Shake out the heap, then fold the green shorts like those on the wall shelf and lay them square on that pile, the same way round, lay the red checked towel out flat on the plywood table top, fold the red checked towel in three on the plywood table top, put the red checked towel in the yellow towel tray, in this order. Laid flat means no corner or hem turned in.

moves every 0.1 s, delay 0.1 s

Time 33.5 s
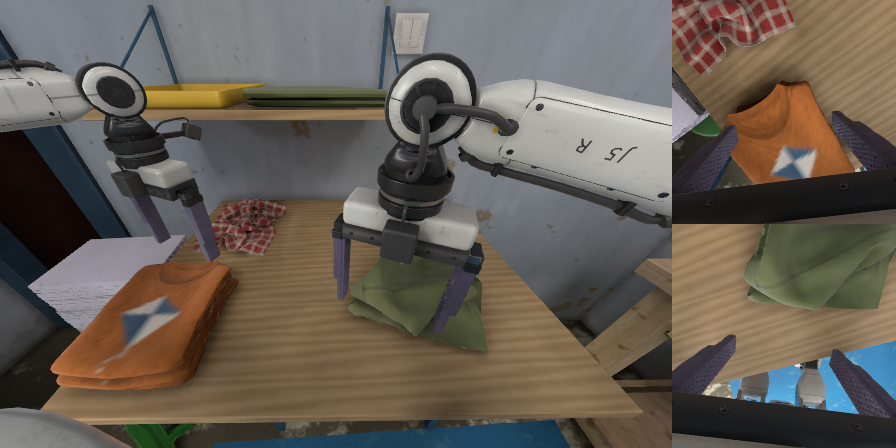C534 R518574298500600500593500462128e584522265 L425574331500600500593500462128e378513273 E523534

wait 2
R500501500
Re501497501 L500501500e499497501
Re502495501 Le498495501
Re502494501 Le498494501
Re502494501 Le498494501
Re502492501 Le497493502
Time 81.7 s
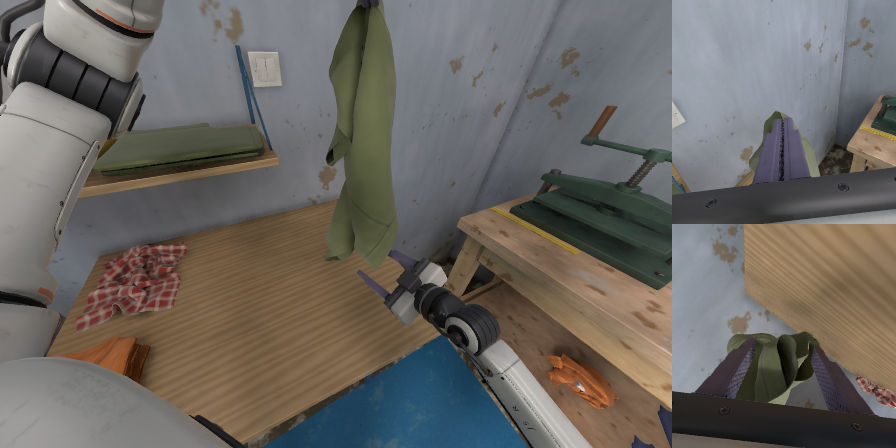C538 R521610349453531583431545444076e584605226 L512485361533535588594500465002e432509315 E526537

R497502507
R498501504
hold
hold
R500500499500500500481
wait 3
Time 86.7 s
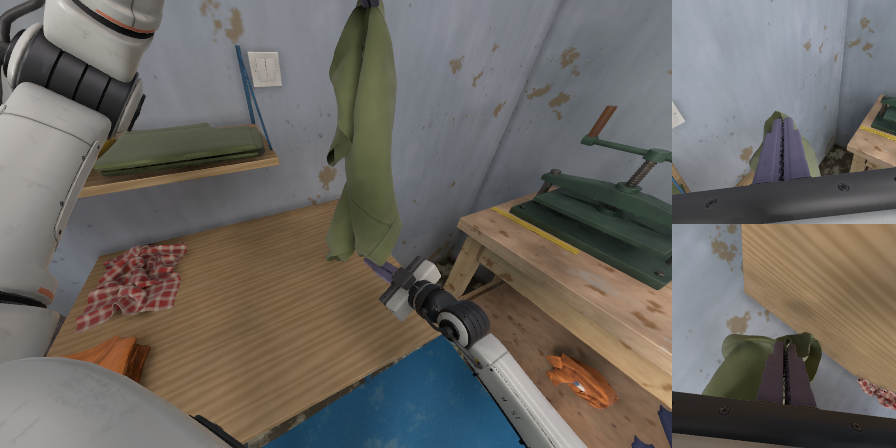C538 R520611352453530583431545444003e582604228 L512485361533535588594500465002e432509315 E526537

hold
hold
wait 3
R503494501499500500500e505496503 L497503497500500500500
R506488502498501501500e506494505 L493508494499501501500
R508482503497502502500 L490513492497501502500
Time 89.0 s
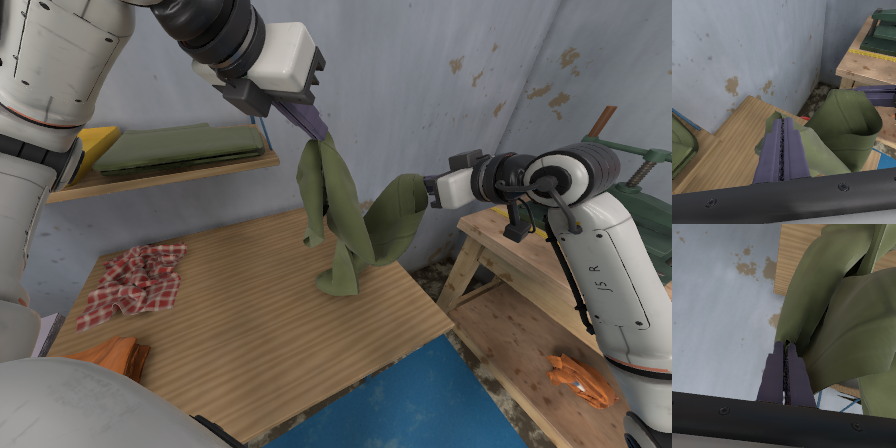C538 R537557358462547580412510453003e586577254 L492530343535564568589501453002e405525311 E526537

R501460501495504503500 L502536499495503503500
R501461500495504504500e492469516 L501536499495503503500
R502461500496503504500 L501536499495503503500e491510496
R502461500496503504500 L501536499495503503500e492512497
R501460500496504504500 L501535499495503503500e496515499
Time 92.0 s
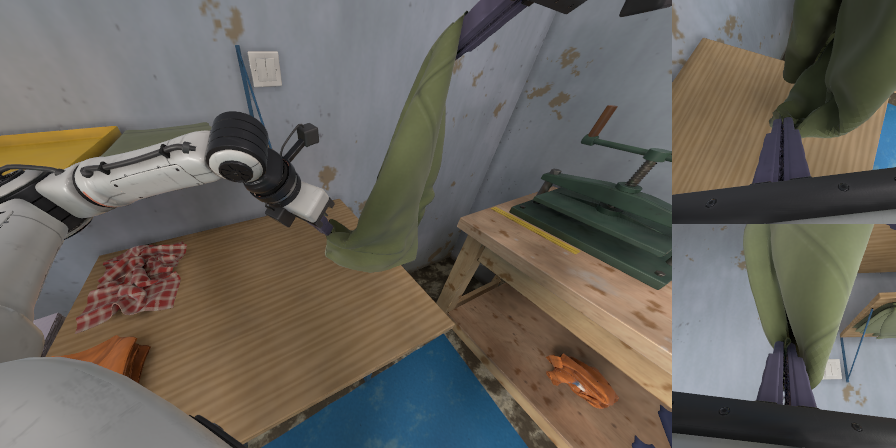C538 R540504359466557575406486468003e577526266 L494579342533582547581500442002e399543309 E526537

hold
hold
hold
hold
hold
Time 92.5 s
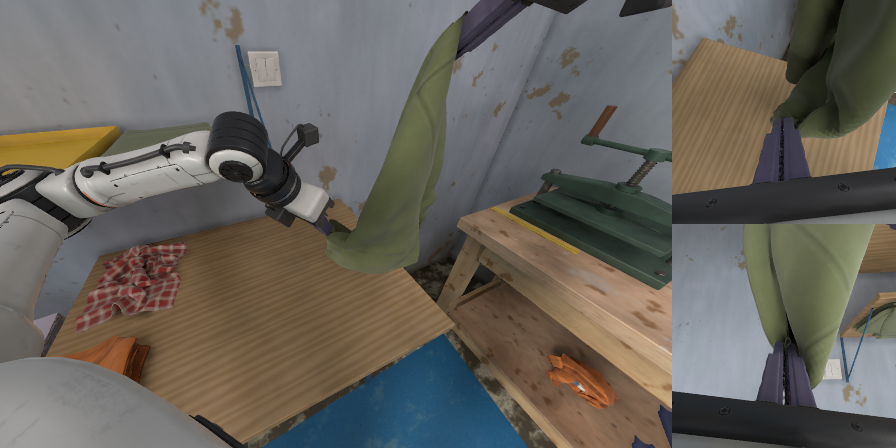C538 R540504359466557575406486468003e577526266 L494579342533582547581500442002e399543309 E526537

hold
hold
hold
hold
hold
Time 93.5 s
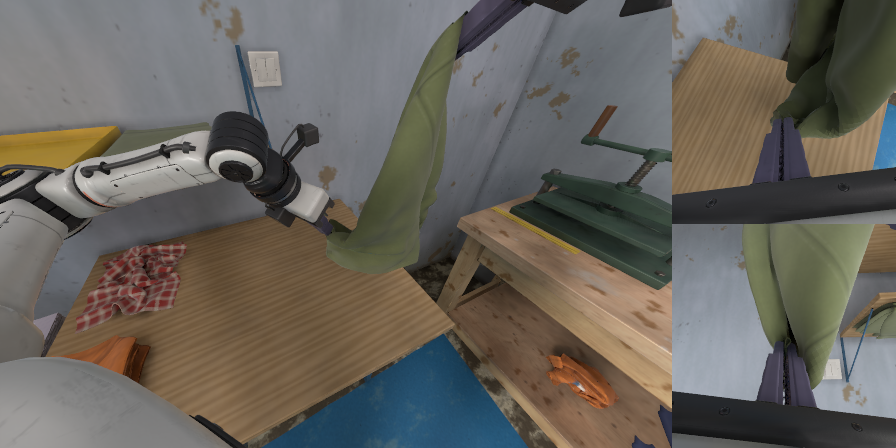C538 R540504359466557575406486468003e577526266 L494579342533582547581500442002e399543309 E526537

hold
hold
hold
hold
hold
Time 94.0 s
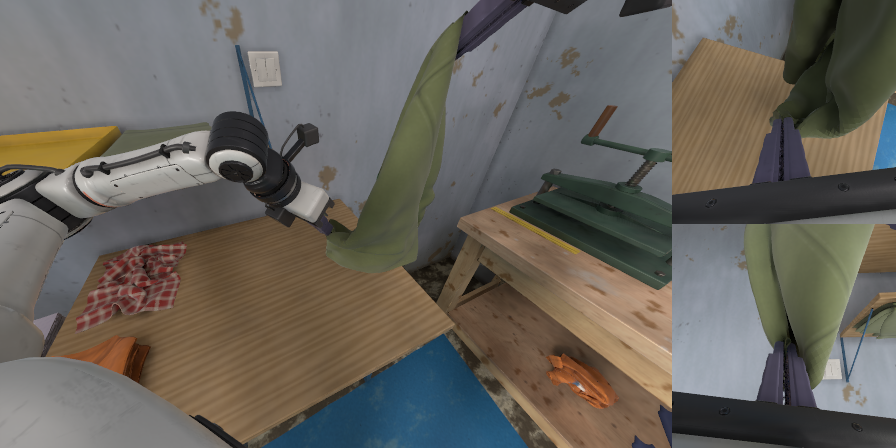C538 R540504359466557575406486468003e577526266 L494579342533582547581500442002e399543309 E526537

hold
hold
hold
hold
L500501500500500500540
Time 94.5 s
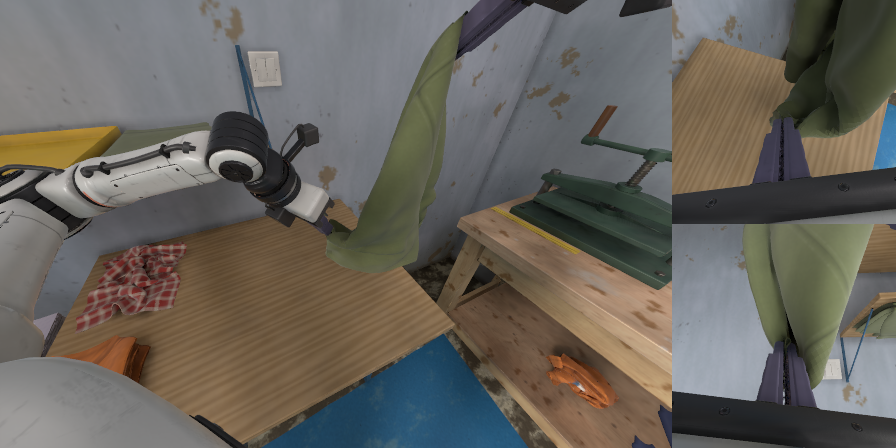C538 R540504359466557575406486468003e577526266 L494579342533582547581500442002e399543309 E526537

L500501500500500500540
L500500500500500500540
L500499499500500500540
L500499499500500500540
L500500500500500500534
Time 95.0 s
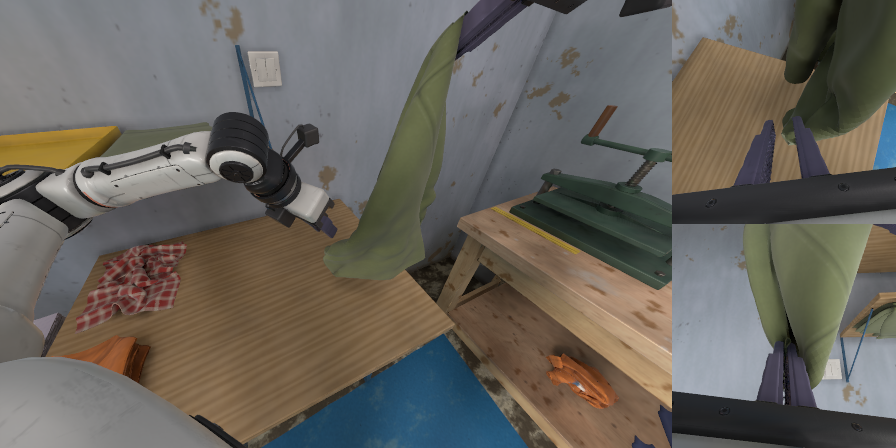C538 R540504359466557575406486468003e577526266 L494579342533582547581500442036e399543309 E526537

hold
hold
hold
hold
hold
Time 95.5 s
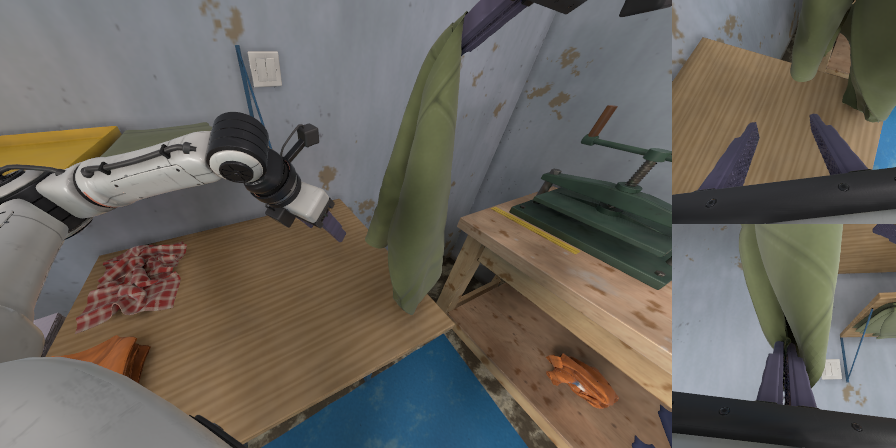C538 R540504359466557575406486468003e577526266 L494579342533582547581500442070e399543309 E526537

hold
L499499498500500500510
L496493491
L493487485
L495490489
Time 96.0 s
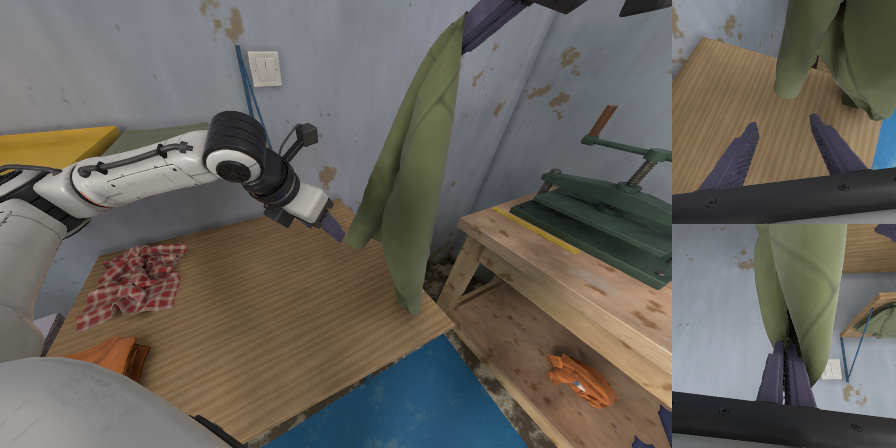C538 R540504359466557574406486468003e577526266 L493578341533582547581500442070e398542309 E526537

L498497496
R500500500
hold
hold
hold
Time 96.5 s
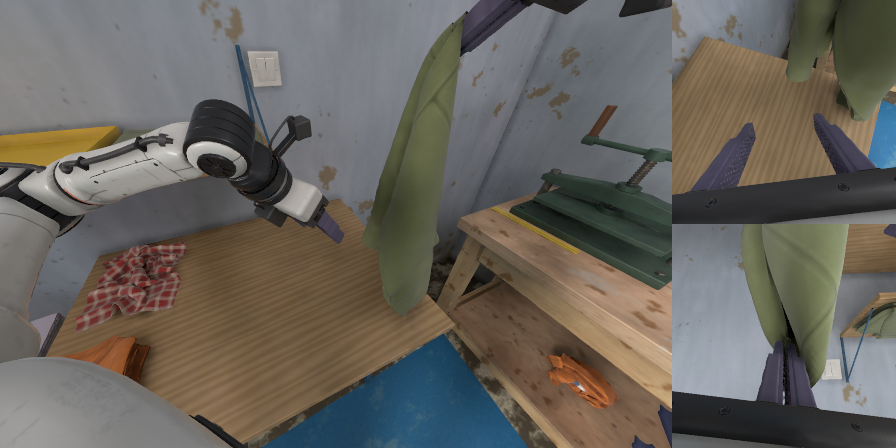C538 R540504359466557575406486468003e577526266 L492575338533582547582500442080e397541308 E526537

hold
hold
hold
hold
hold
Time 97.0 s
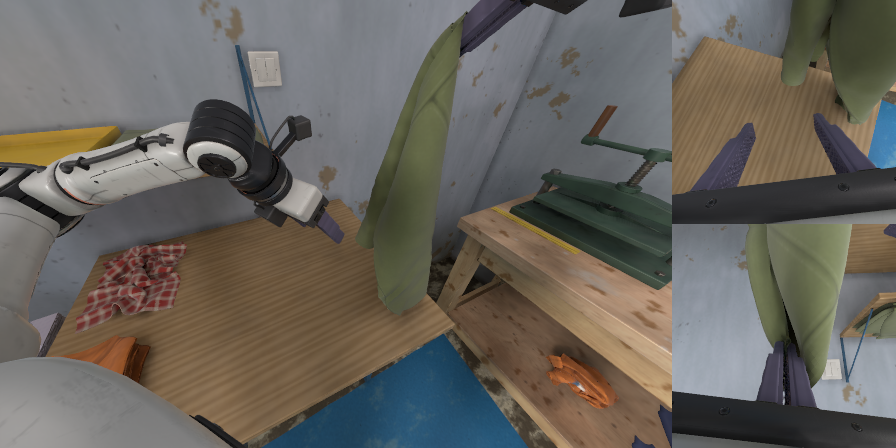C538 R540504359466557575406486468003e577526266 L492575338533582547581500442080e397541308 E526537

hold
hold
hold
hold
hold
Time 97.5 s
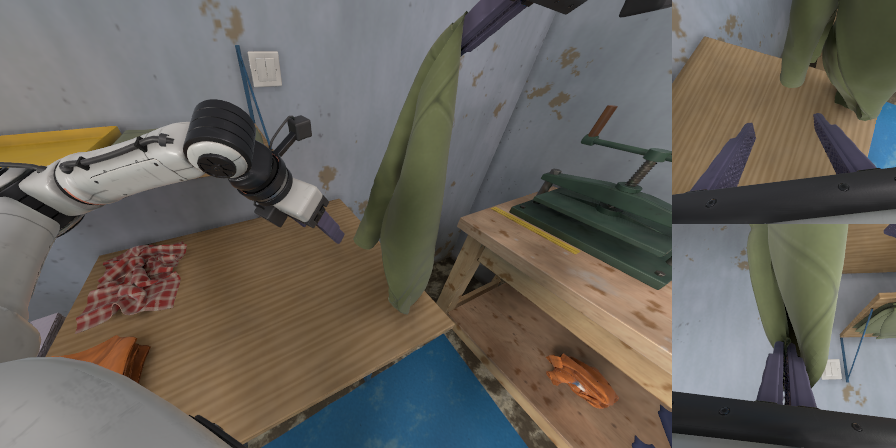C538 R540504359466557575406486468003e577526266 L492575338533582547581500442080e397541308 E526537

hold
hold
hold
hold
hold
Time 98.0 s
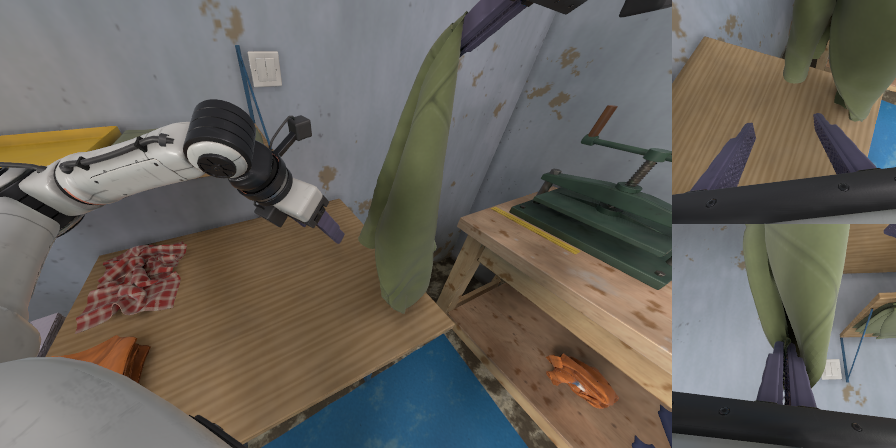C538 R540504359466557575406486468003e577526266 L492575338533582547581500442080e397541308 E526537

hold
hold
hold
hold
hold
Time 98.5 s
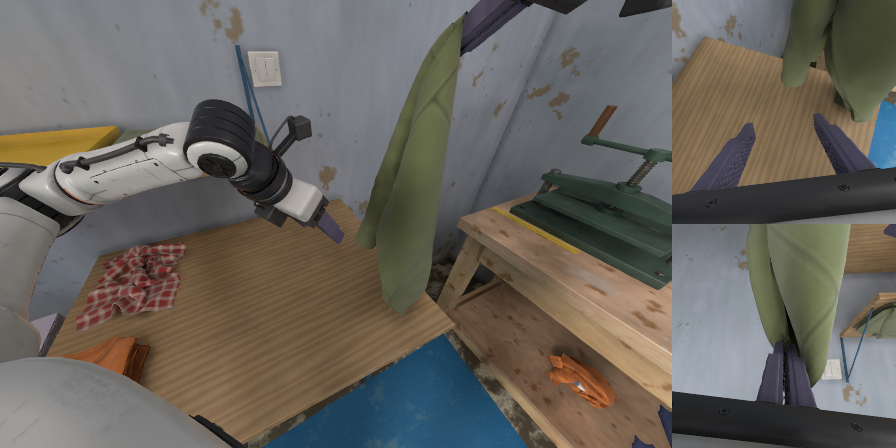C538 R540504359466557575406486468003e577526266 L492575338533582547581500442080e397541308 E526537

hold
hold
hold
hold
hold
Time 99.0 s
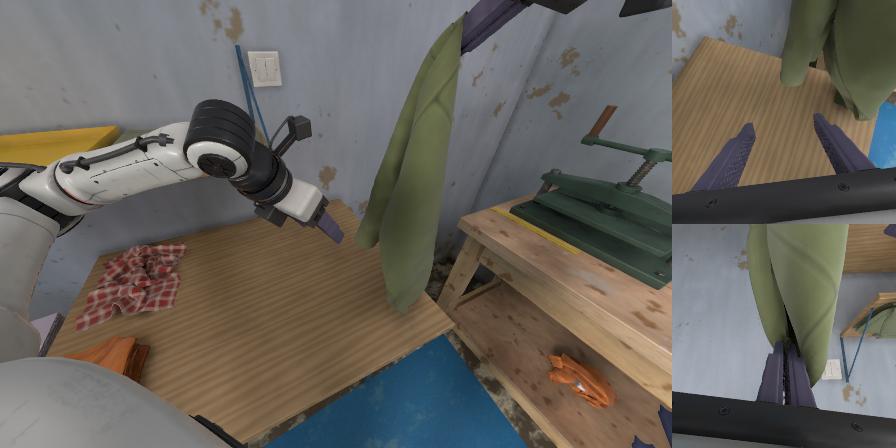C538 R540504359466557575406486468003e577526266 L492575338533582547581500442080e397541308 E526537

hold
hold
hold
hold
hold
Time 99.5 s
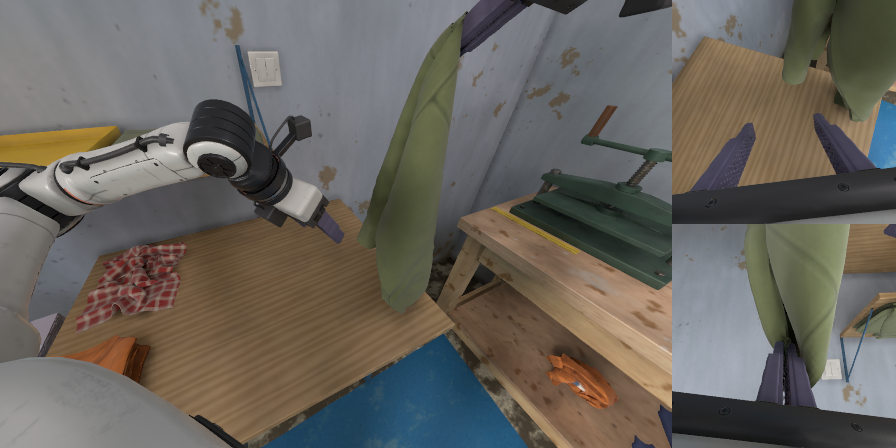C538 R540504359466557575406486468003e577526266 L492575338533582547581500442080e397541308 E526537

hold
hold
R500499500501499499500
R500498499501497497500
R501498499502495494500
R501497499504493491500
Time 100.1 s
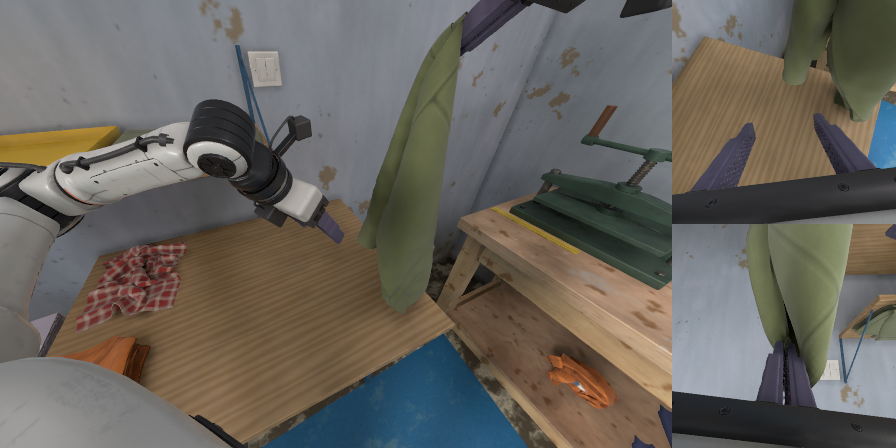C538 R540504359466557574407489466003e577526266 L492575338533582547581500442080e397541308 E526537

R501497499505492489500
R502496499506491488500
R502496500506490487500
R501496500506489487500
R501496499506490487500
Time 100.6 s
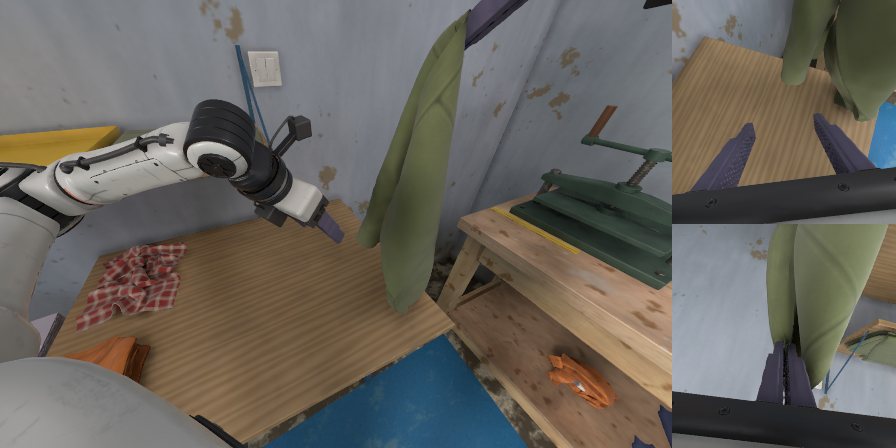C538 R540503359466557575413512451003e578524265 L492575338533582547581500442080e397541308 E526537

R501496498506490487500
R501496499506489487500
R502496499505490487500e497497500
R502497499505490487500e498497500
R501497499506490487500
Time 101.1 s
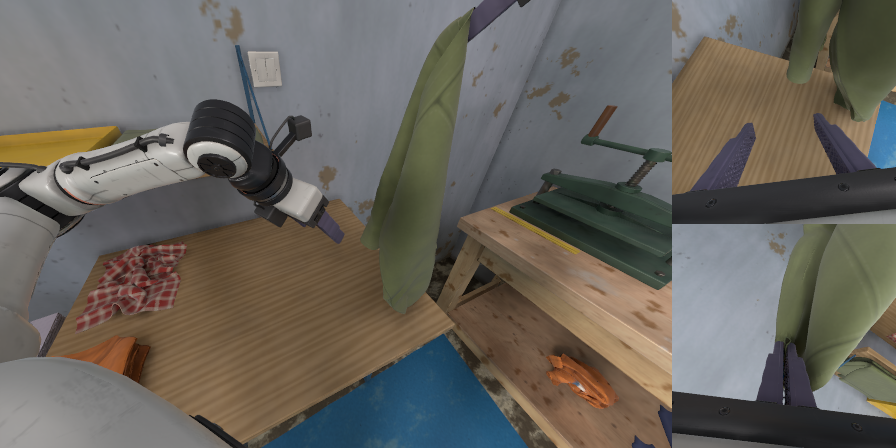C538 R541501358466557574431538439003e578522265 L492575338533582547581500442080e397541308 E526537

R501496500506490487500
R501496499506490487500
R501496499506490487500
R502496499506490487500
R502497499506489486500
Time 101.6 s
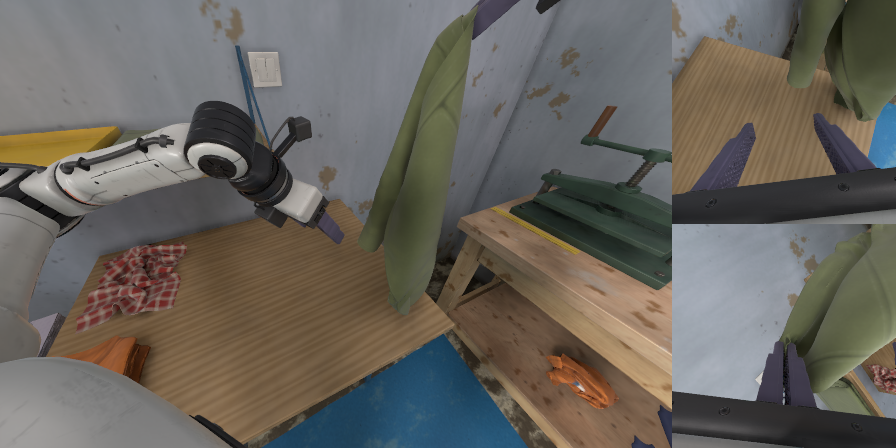C538 R542500358466557574456560433003e579520264 L492575338533582547581500442080e397542308 E526537

R501497499506489486500
R501497499506490487500
R501496499505491487500
R502497500505492486500
R502497500504494484500
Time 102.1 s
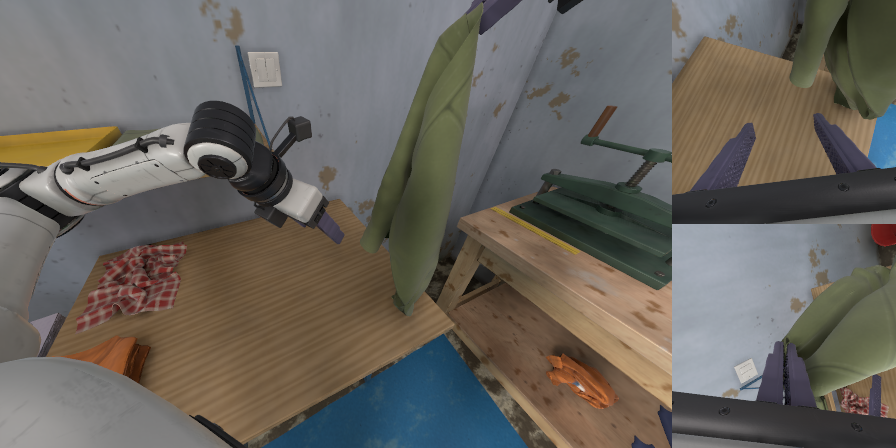C538 R543498358466558574486575435003e580518263 L492575338533582547581500442080e397542308 E526537

R503498500504495483500
R502497499504495483500
R503498499504495484500
R503497500504494484500
R503497500504494484500
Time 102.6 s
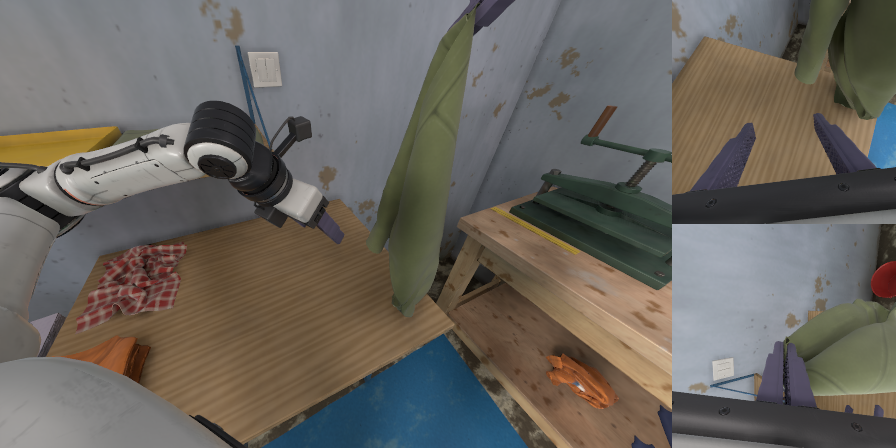C538 R544497358477561576517580442003e579514262 L492575338533582547581500442080e397542308 E526537

R502497500504495484500
R502497500505495484500
R502497500505494484500
R503497500504494484500
R503497499504495483500e499500500
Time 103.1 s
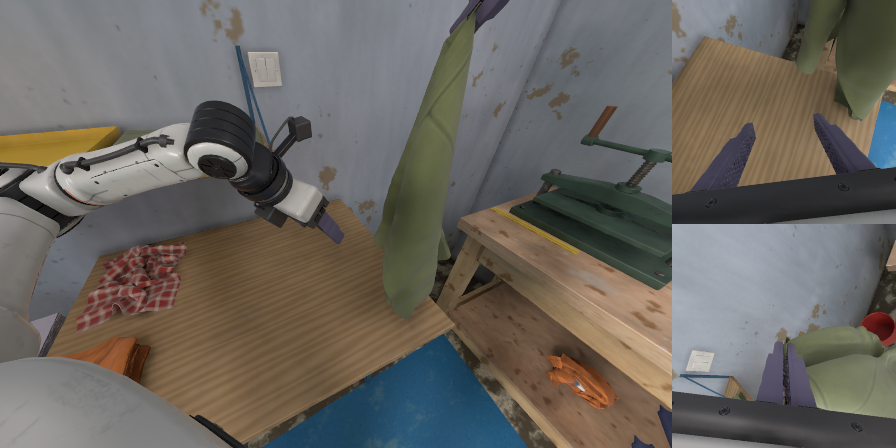C538 R545496358487559580547574452003e580512261 L492575338533582547581500442080e397542308 E526537

R502497499504495483500
R502497500504495484500
R503496501504495484500
R502496500504494484500
R502496500504494484500
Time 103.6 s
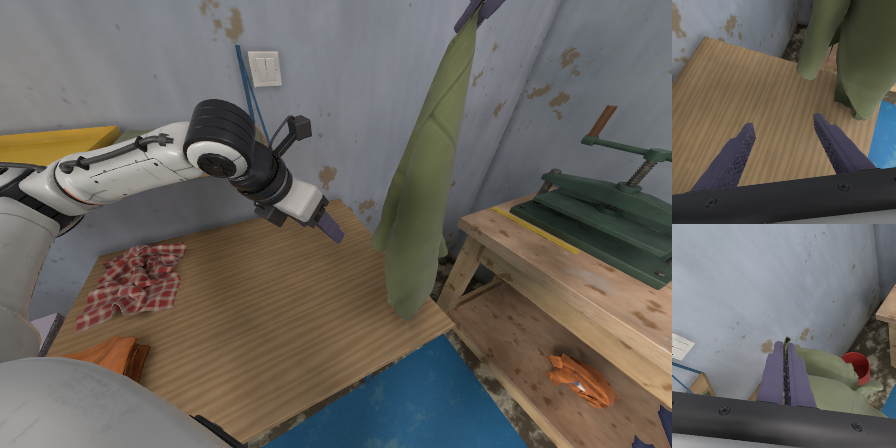C538 R547494358497555583572559464003e580511260 L492575338533582547581500442080e397541308 E526537

R502496500504495483500
R502496500505495483500
R501496500505495484500
R502497500504494484500
R502496500504494484500
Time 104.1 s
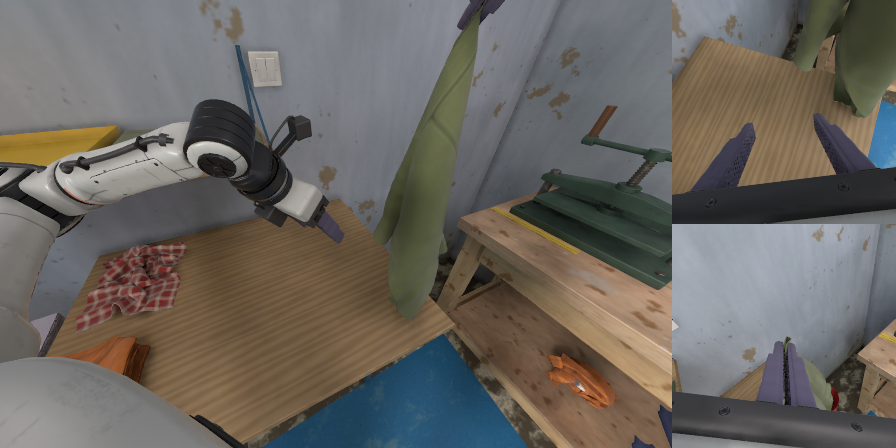C538 R548492358505547588590536476003e583511259 L492575338533582547581500442080e397541308 E526537

R502496500504495484500
R502496500504495484500
R501495500504494483500
R501496500504494483500
R501496500504495485500
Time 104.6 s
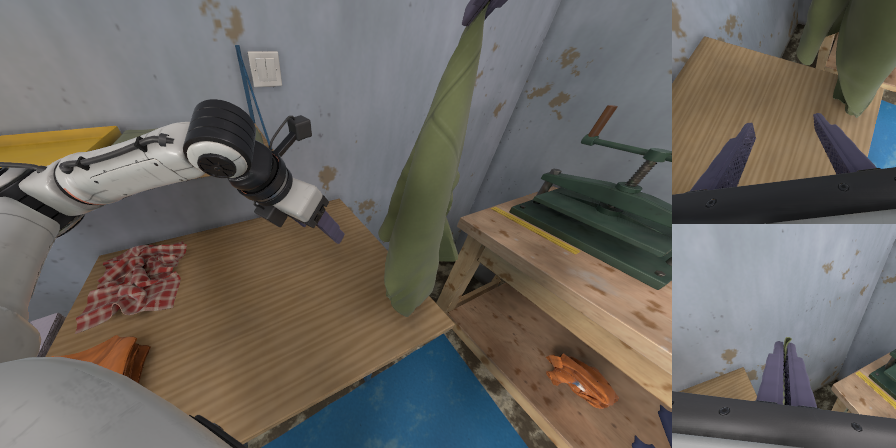C538 R549491359508538592599507488003e587511257 L492575338533582547581500442080e397541308 E526537

R500497500503496488500
R500497500502497492500
R501498500502498495500e502504501
R500498500501499497500
hold
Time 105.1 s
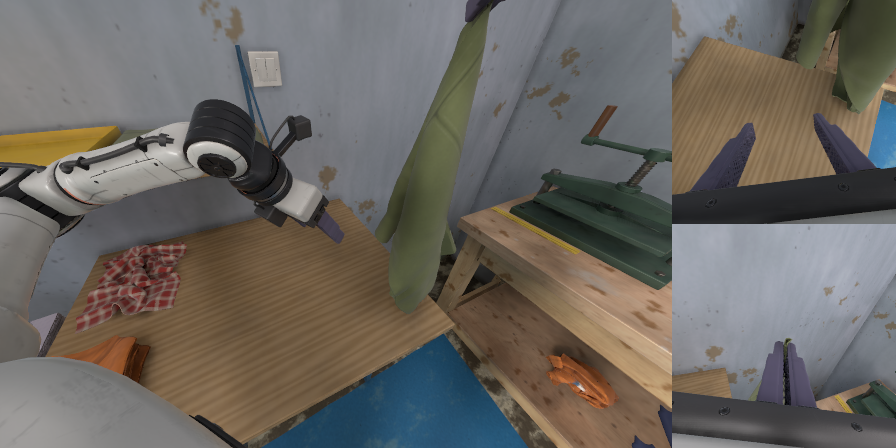C538 R549489359509531595599488495003e590512256 L492575338533582547581500442080e397541308 E526537

hold
R500500499
hold
hold
hold
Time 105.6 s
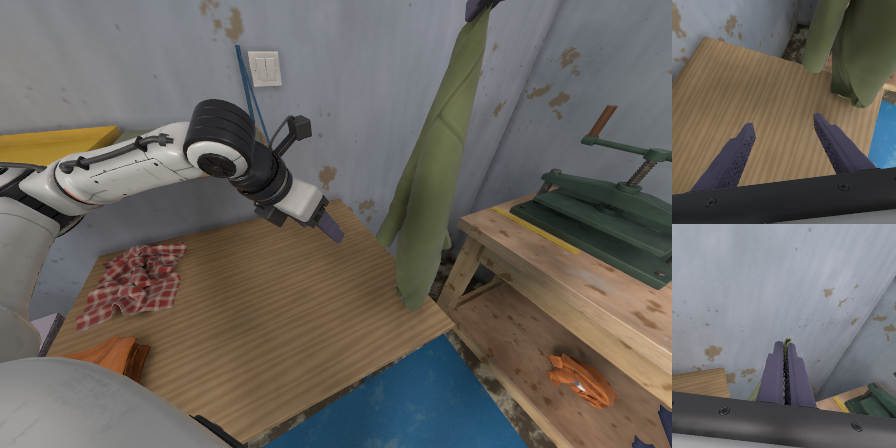C538 R549489359509531595599487495003e590512256 L492575338533582547581500442080e397541308 E526537

hold
hold
hold
hold
hold
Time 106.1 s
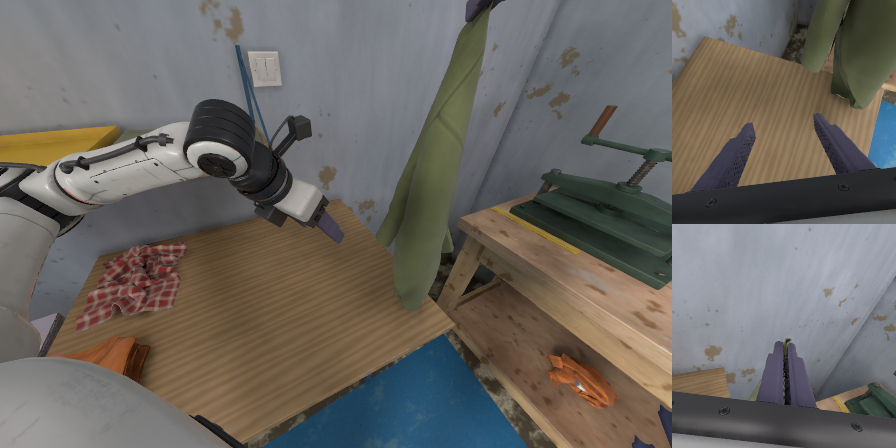C538 R549489359509531595599487495003e590513256 L492575338533582547581500442080e397541308 E526537

hold
hold
hold
hold
hold
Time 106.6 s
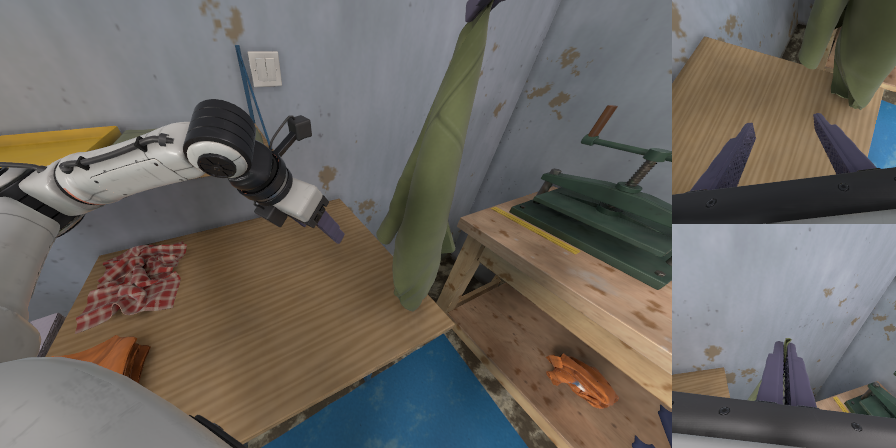C538 R549489359509531595599487495003e590513256 L492575338533582547581500442080e397541308 E526537

hold
hold
hold
hold
hold
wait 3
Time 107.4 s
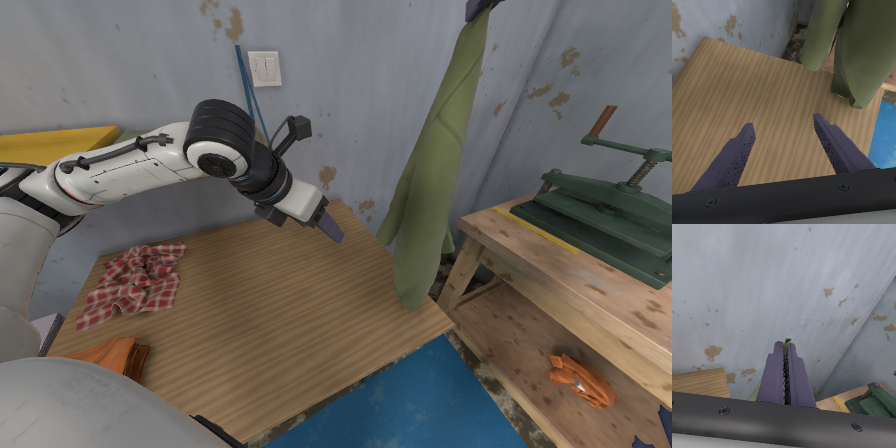C538 R549489359509531595599487495003e590513256 L492575338533582547581500442080e397541308 E526537

hold
hold
hold
hold
hold
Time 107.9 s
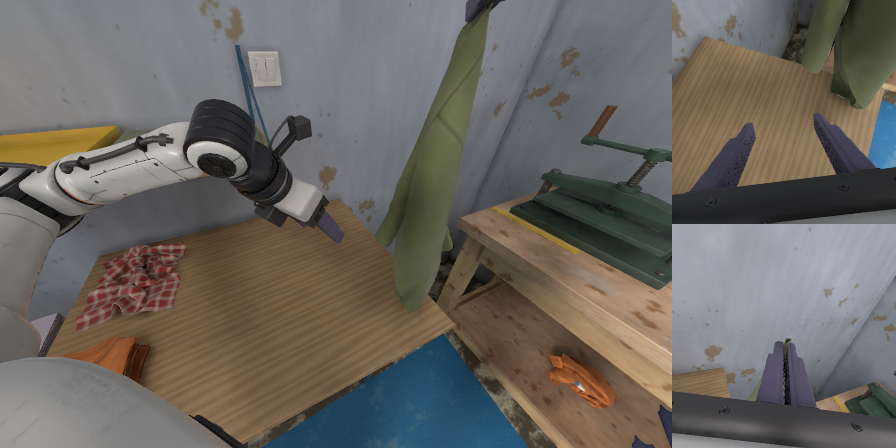C538 R549489359509531595599487495003e590513256 L492575338533582547581500442080e397541308 E526537

hold
R529499497
R553499494
R543500495
R505500499
R441499507
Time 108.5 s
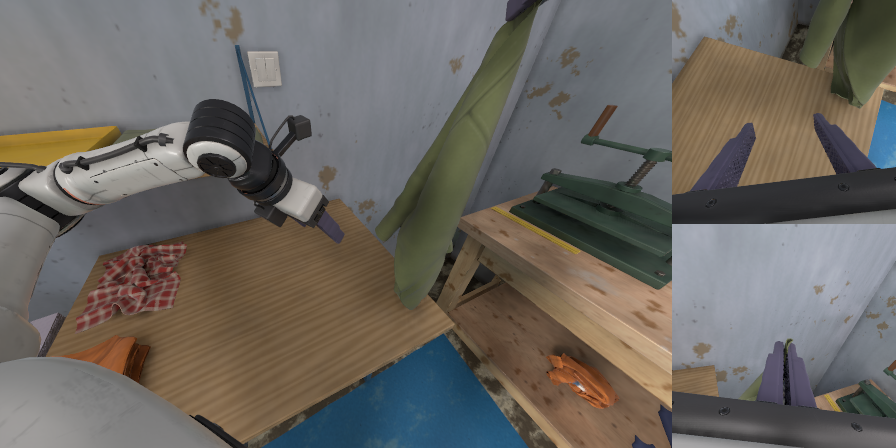C538 R564489358508531595599487495003e598515251 L491575338533582547581500442080e397541308 E526537

R396498511e435479531
R420499507
R480499500
R560499494
R605499489e567523471
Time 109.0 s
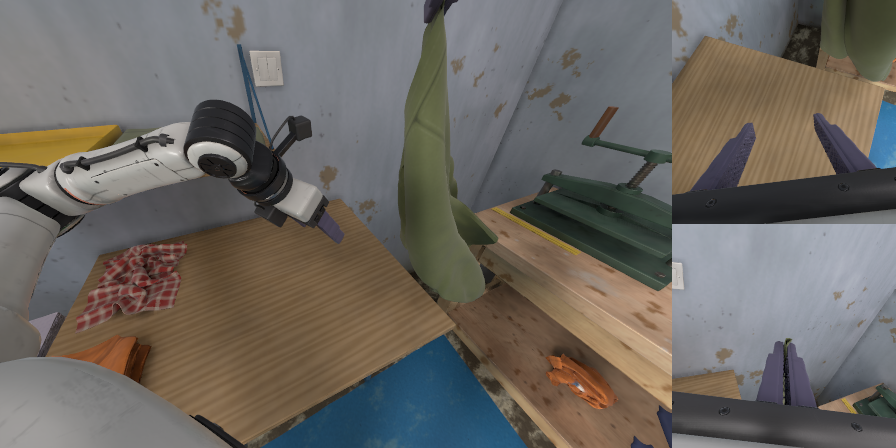C538 R535489360510531594599486494003e581509259 L492575338533582547582500442080e398541308 E526537

R580501491
R519500497
R441499507
R396499512
R421499507
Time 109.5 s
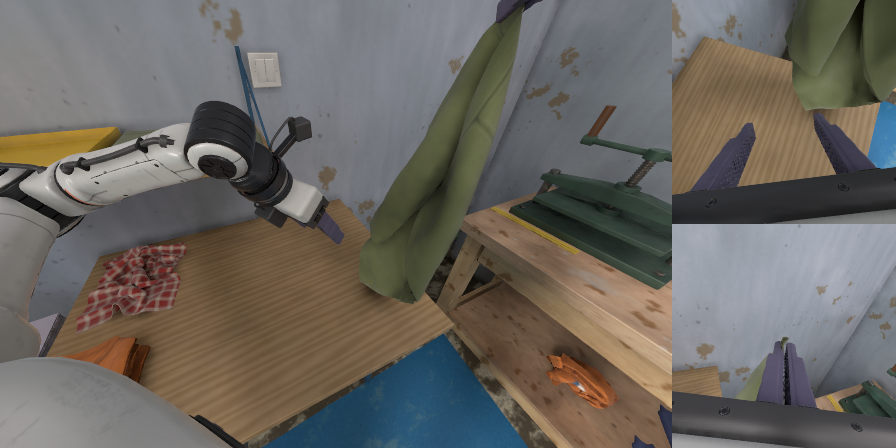C538 R554490359508531595599487496003e593514255 L492575338533582547581500442080e397542308 E526537

R480498500e486499506
R558499493e539516487
R605500489e567523471
R580500491
R523500496
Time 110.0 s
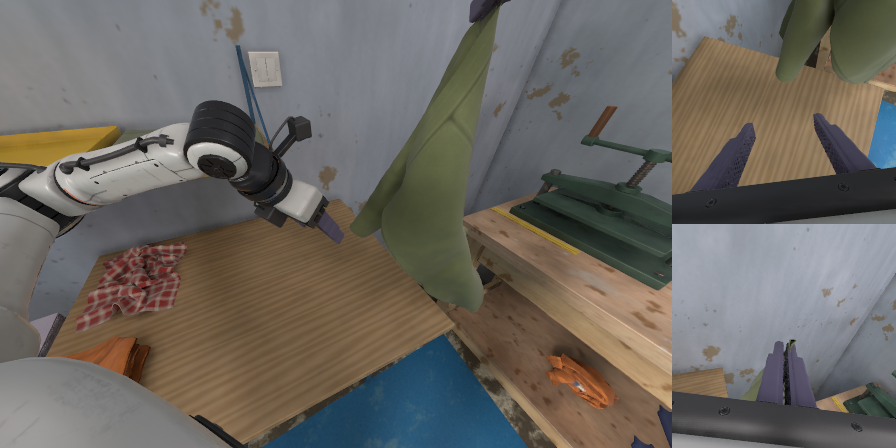C538 R557489358509531595599487495003e594514254 L492575338533582547581500442080e397542308 E526537

R469499503
R446499506
R461499504
hold
hold
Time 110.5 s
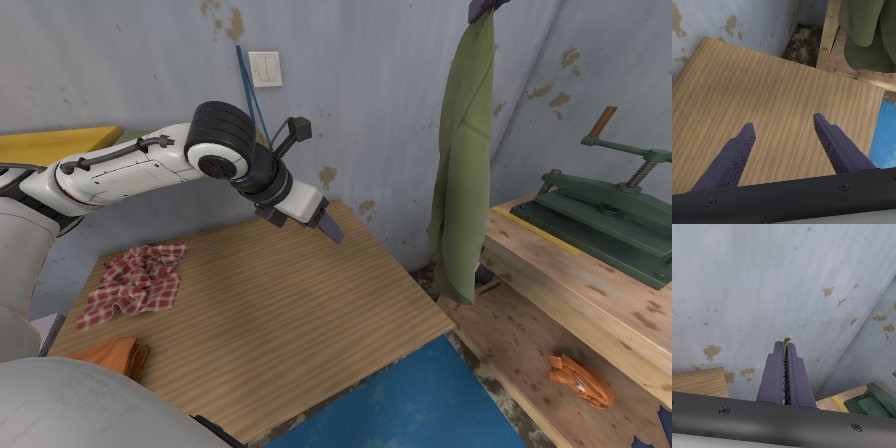C538 R550489359510531595599486494003e590512256 L492576338533582547582500442080e398542308 E526537

hold
R498500500
hold
hold
hold
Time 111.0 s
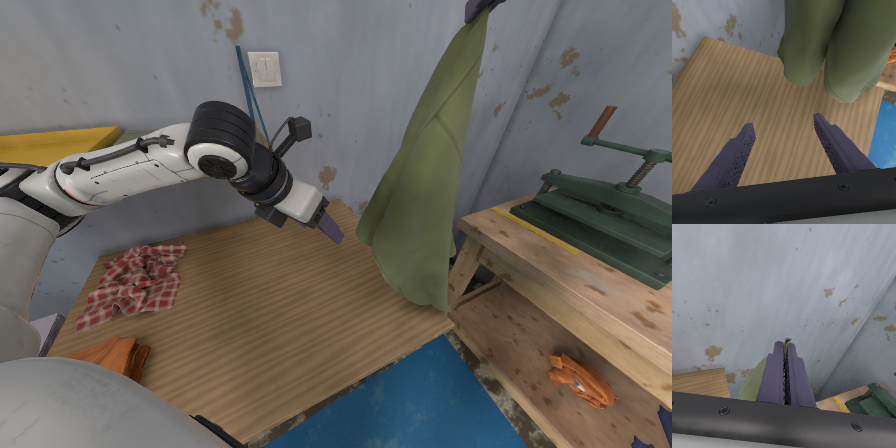C538 R549490359509531595599487495003e590512256 L492575338533582547581500442080e397542308 E526537

hold
hold
hold
hold
hold
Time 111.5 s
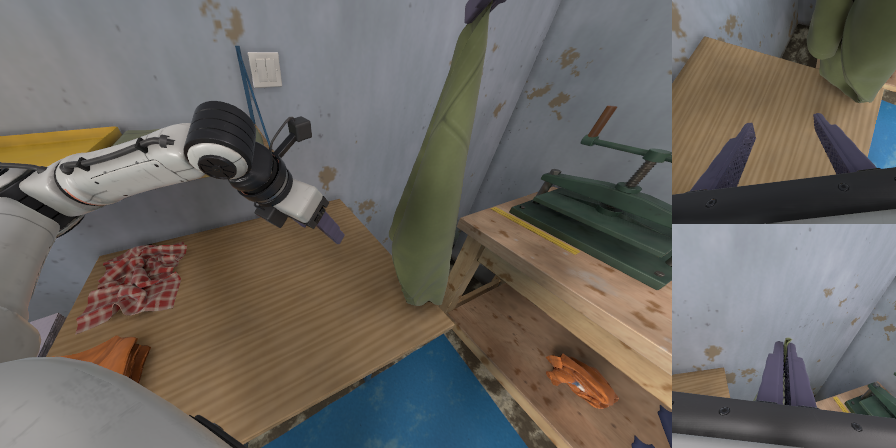C538 R549490359509531595599487495003e590512256 L492575338533582547581500442080e397542308 E526537

hold
hold
hold
hold
hold
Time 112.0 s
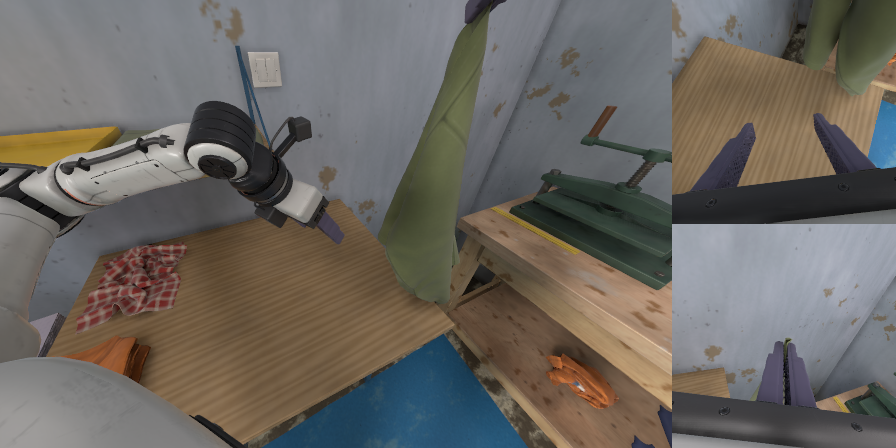C538 R549490359509531595599487495003e590512256 L492575338533582547581500442080e397542308 E526537

hold
hold
hold
hold
hold
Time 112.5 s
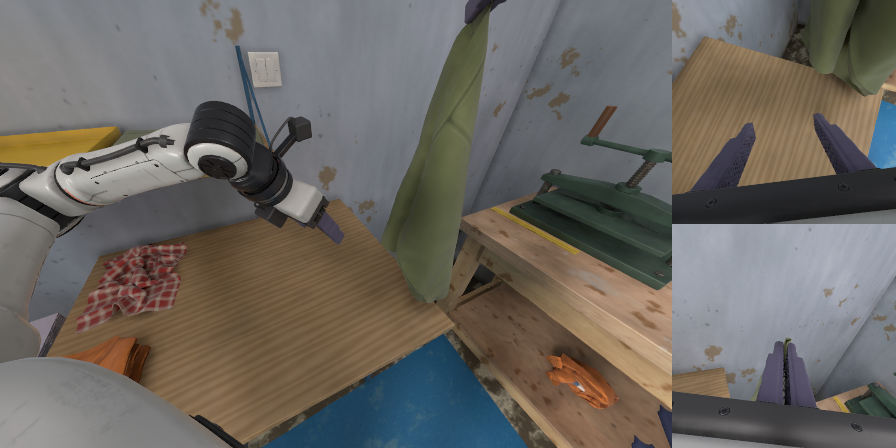C538 R549490359509531595599487495003e590512256 L492575338533582547581500442080e397542308 E526537

hold
hold
hold
hold
hold
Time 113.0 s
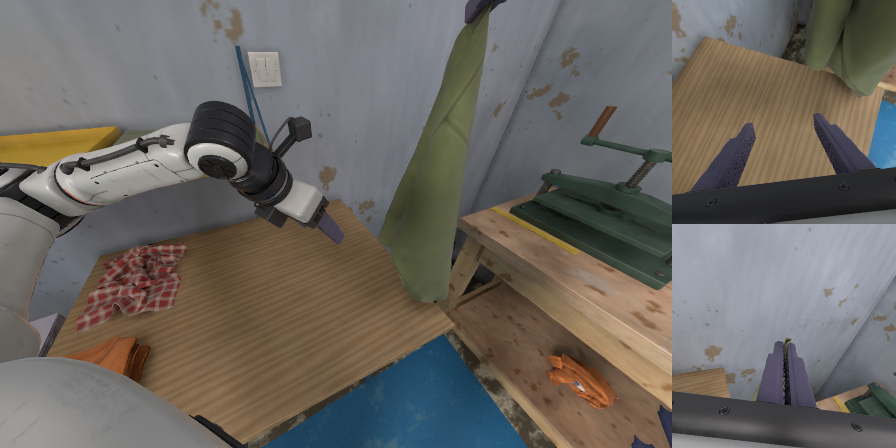C538 R549490359509531595599487495003e590512256 L492575338533582547581500442080e397542308 E526537

hold
hold
hold
hold
hold
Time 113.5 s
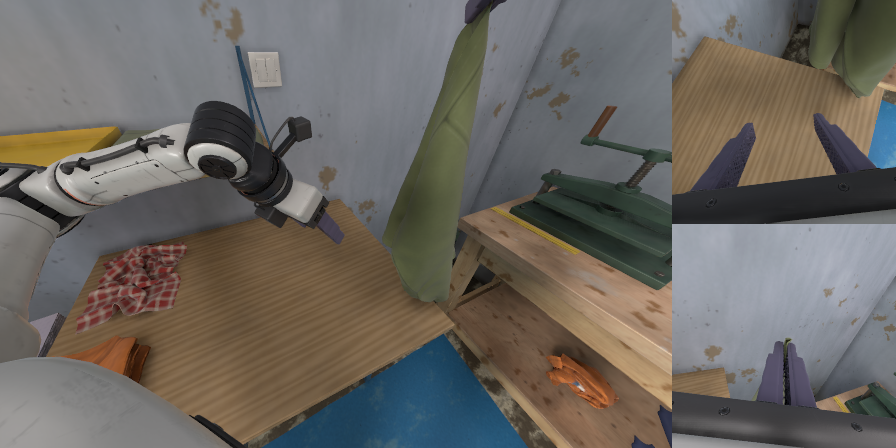C538 R549490359509531595599487495003e590512256 L492575338533582547581500442080e397542308 E526537

hold
hold
hold
hold
hold
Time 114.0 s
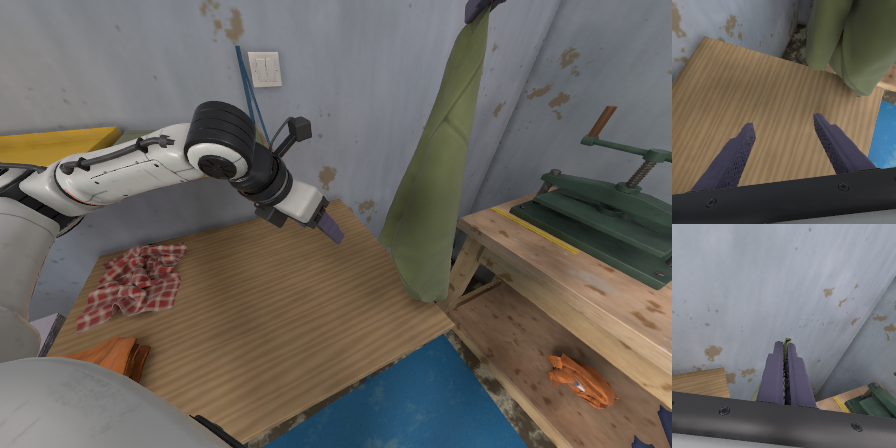C538 R549490359509531595599487495003e590512256 L492575338533582547581500442080e397542308 E526537

hold
hold
hold
hold
hold
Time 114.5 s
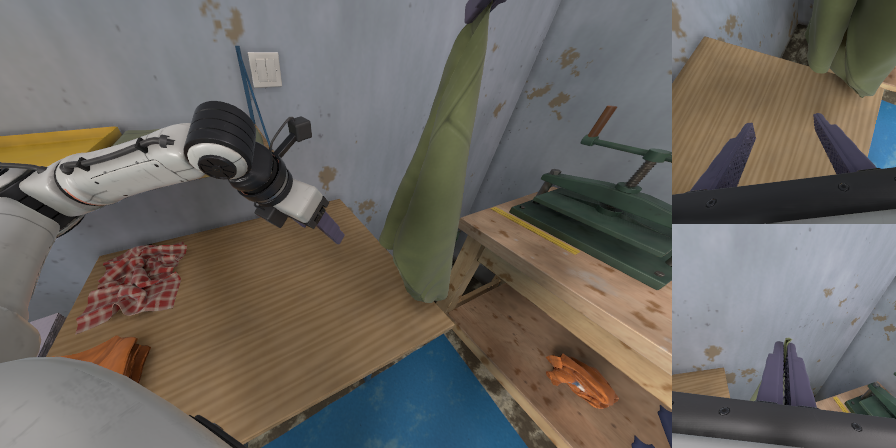C538 R549490359509531595599487495003e590512256 L492575338533582547581500442080e397542308 E526537

hold
hold
hold
hold
hold
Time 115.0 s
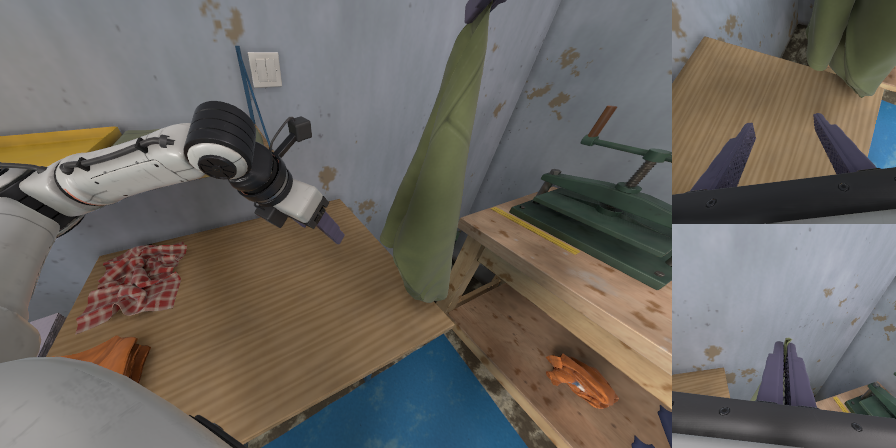C538 R549490359509531595599487495003e590512256 L492575338533582547581500442080e397542308 E526537

hold
hold
hold
hold
hold
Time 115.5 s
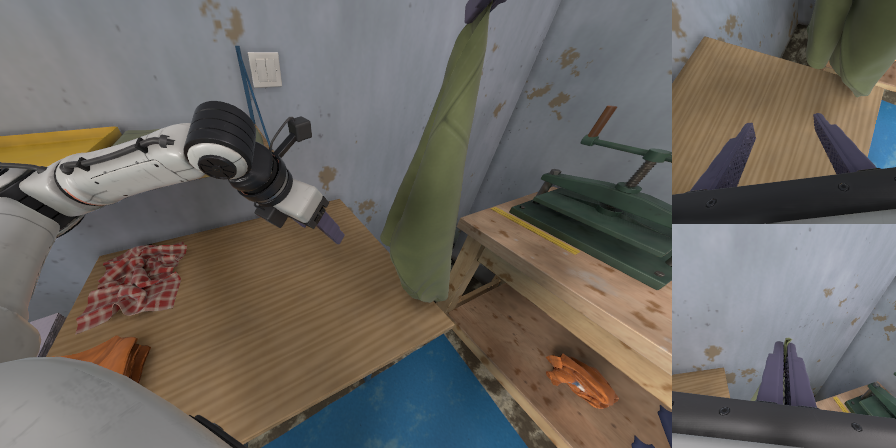C538 R549490359509531595599487495003e590512256 L492575338533582547581500442080e397542308 E526537

hold
hold
hold
hold
hold
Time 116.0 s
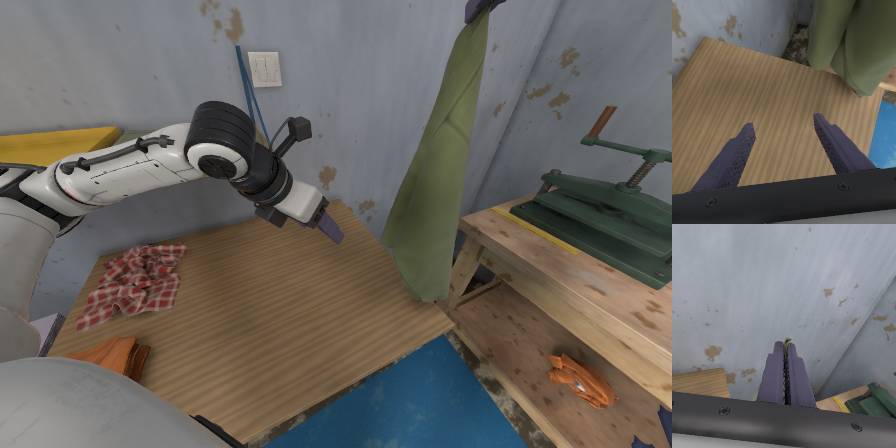C538 R549490359509531595599487495003e590512256 L492575338533582547581500442080e397542308 E526537

hold
hold
hold
hold
hold
